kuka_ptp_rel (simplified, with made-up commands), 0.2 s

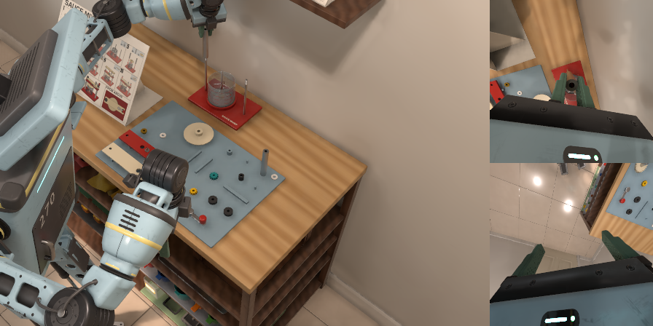R joints 110 25 -69 94 -76 115 -106, 418 -112 398, 0 1 -100, 0 100 1, 110. L joints 114 83 -92 69 69 -106 -80, 327 740 277, -15 27 -95, 87 49 1, 19. Torso joints 513. Base. Camera 626 -758 1450, -6 63 -77, 99 15 5

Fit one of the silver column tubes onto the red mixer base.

L: PTP_REL {A1 -1.55, A2 0.54, A3 -0.45, A4 0.81, A5 0.78, A6 1.71, A7 0.98}
L: GRIP(10.8)
